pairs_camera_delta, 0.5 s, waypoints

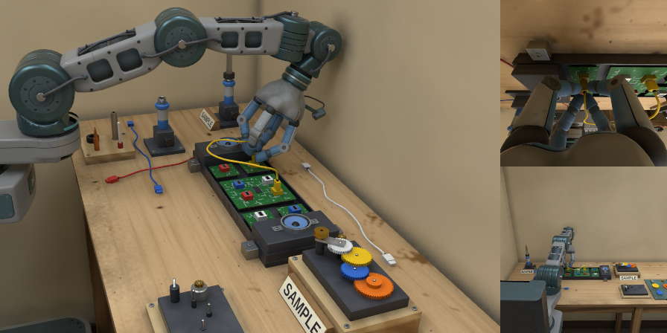R 5 -36 1229, -52 83 19, -29 5 -96, 8, tips 0 -18 155, 21 0 157, 0 9 153, -11 0 153. Base. Camera 1359, 3 -89 -45

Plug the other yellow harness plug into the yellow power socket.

position x=-1 y=+11 z=+7 rotation rx=-0.1 ry=-0.3 rz=+0.3 grip=-8 thumb thumb_x=+0 thumb_y=+8 thumb_z=-3 index index_x=-18 index_y=+0 index_z=-9 middle middle_x=+0 middle_y=-6 middle_z=-3 ring ring_x=+6 ring_y=+0 ring_z=-3 | base forward=+0 left=+0 turn_left=+0.0
